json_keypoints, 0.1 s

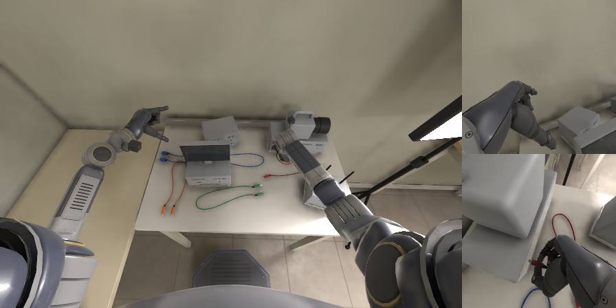R 610 -223 55, 48 38 -79, -7 -88 -47, 1, tips 18 35 107, 19 56 108, 6 45 63, -10 43 56, -22 42 51. L 557 238 300, 50 -50 -71, -82 0 -58, 71, tips 15 12 123, 15 -104 124, 6 -43 75, -10 -40 66, -21 -39 60. Base. Head 0 56. Camera 105 1 777, 56 0 -83, 0 -100 0
{"right": {"points": [553.2, -269.1, 149.6, 611.1, -213.9, 59.6, 609.6, -232.2, 49.8], "thumb": [17.8, 35.2, 106.6], "index": [18.6, 56.5, 108.1], "middle": [6.3, 45.4, 62.5], "ring": [-9.9, 43.3, 55.6], "little": [-22.1, 41.7, 50.6]}, "left": {"points": [497.2, 297.8, 384.6, 520.0, 237.6, 273.6, 594.2, 237.5, 326.0], "thumb": [15.1, 12.3, 123.0], "index": [15.2, -103.7, 124.4], "middle": [6.0, -43.5, 74.6], "ring": [-9.7, -39.9, 66.1], "little": [-21.0, -38.6, 59.9]}, "base": [0.0, 0.0, 0.000], "head": [0.002, 0.978]}

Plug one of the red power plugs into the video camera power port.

{"right": {"points": [554.8, -269.1, 150.3, 612.7, -214.1, 60.2, 611.3, -231.7, 50.8], "thumb": [21.8, 59.7, 89.1], "index": [24.1, 34.0, 89.2], "middle": [6.3, 45.0, 62.9], "ring": [-10.1, 42.6, 56.1], "little": [-21.8, 41.7, 50.5]}, "left": {"points": [497.2, 297.7, 384.7, 519.7, 237.6, 273.5, 594.2, 237.4, 326.1], "thumb": [15.0, 12.0, 123.1], "index": [16.0, -105.7, 124.2], "middle": [6.1, -43.5, 74.5], "ring": [-9.8, -40.2, 66.2], "little": [-20.8, -38.6, 59.9]}, "base": [0.1, 0.0, 0.000]}
